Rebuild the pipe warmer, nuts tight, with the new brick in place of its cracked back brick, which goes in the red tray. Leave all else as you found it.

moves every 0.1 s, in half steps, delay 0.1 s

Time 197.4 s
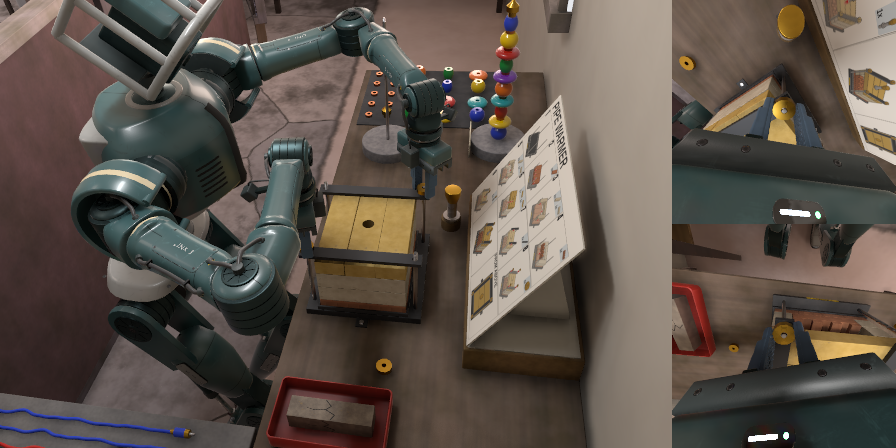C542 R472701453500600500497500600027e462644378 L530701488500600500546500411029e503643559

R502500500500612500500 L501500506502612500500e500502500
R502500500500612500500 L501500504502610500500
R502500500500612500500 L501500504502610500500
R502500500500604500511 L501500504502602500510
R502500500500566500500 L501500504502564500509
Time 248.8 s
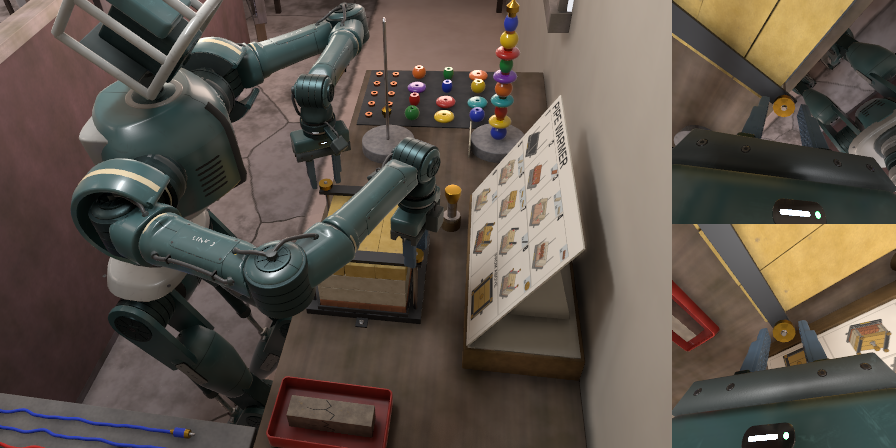C542 R522699442500600500549500587040e470649388 L480697499500600499404499473040e499646573

R492470502500492500500 L524476495500454500500e497480496
R484478503500480500500 L537488492500426502500e498482498
R475490505500466500500 L545496491500408502500e499488496
R461496508500448500500 L549500492500402500500e500492498
R449500510500434500500 L549502492500402500500e501494494
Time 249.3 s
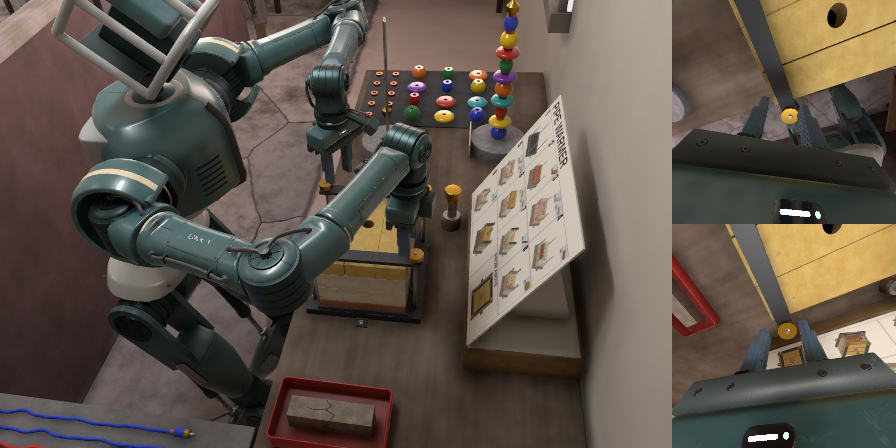C542 R518693443501600500530500595040e469646387 L489693497499600500437499423040e498642572

R443500512500428500500 L549500490500400500500e502492491
R443500512500426502500 L551500490500400500500e502490491
R443500510500426502500 L551500490498400500500e502494491
R443502510500426500503 L549500490498400500503e502492489
R443500512500426500500 L549500492500402500500
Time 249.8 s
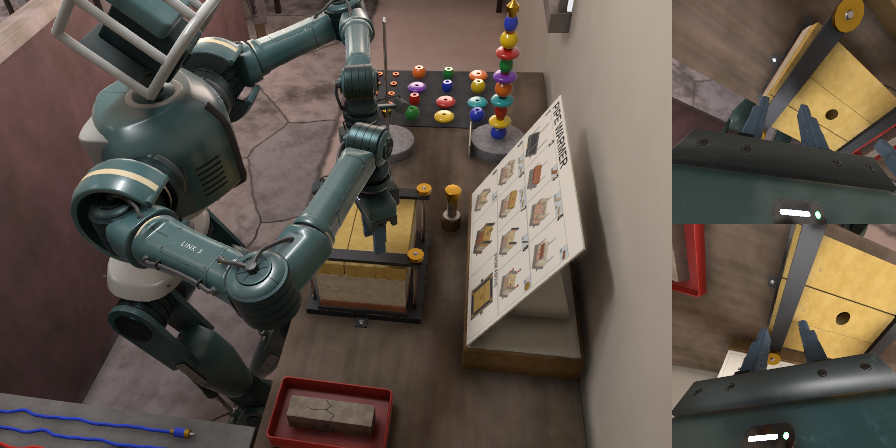C542 R503693446500600500462500592040e465647382 L502693494499600499526500403040e499640570

R443500512498426500500 L549500492500402500500
R443500512498426500500 L549500490500400500500
R443500512500426502500e492496489 L549500490500400500500
R443500512500426502500e494498493 L549498490500400498500
R443500512500426500500 L549498492500400498500
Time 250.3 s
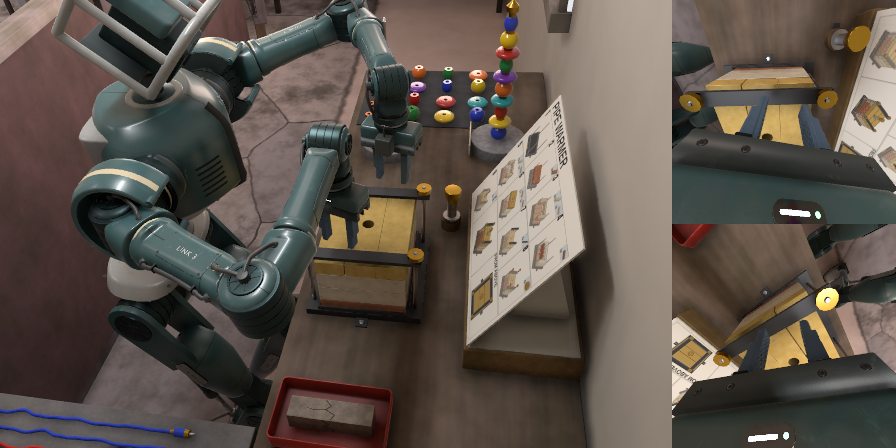C542 R487693449500600500411500546043e463648379 L516693492499600500593501464043e500638566

R443502512500426502500 L549500490500400500500
R447502509500430502500 L549500490498402500500e503490477
R455500507500442502500 L545500491500408498500
R469500506500460500500 L535500493500426498500
R484500503500480500500 L520500496500460500500
